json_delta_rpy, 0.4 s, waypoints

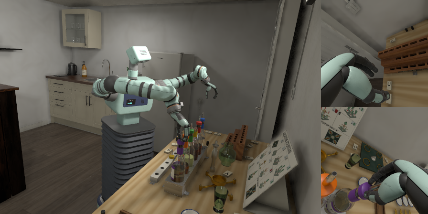R 670 -81 1085, 0 0 -100, 100 0 0, 13, tips 12 26 104, 18 54 106, 4 50 103. L 326 479 1161, 0 0 -100, -37 -93 0, 44, tips 13 -11 105, 18 -68 105, 3 -68 106. Base. Camera 1314 -672 1448, -78 57 -25, 57 82 6

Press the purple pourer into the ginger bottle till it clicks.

{"right": {"position": {"x": -0.1, "y": -1.2, "z": 1.1}, "rotation": {"roll": -0.1, "pitch": 0.1, "yaw": 0.0}, "grip": 0.35, "thumb": {"thumb_x": 0.3, "thumb_y": -8.0, "thumb_z": 0.3}, "index": {"index_x": 0.2, "index_y": 6.8, "index_z": 0.0}, "middle": {"middle_x": 0.0, "middle_y": 10.5, "middle_z": 2.8}}, "left": {"position": {"x": 3.1, "y": -0.5, "z": -0.3}, "rotation": {"roll": 0.1, "pitch": 0.1, "yaw": 0.0}, "grip": 0.56, "thumb": {"thumb_x": -0.1, "thumb_y": 0.2, "thumb_z": 0.0}, "index": {"index_x": 0.0, "index_y": 0.2, "index_z": 0.0}, "middle": {"middle_x": 0.0, "middle_y": -0.1, "middle_z": 0.0}}, "base": {"forward": 0.1, "left": -0.1, "turn_left": 0.0}}
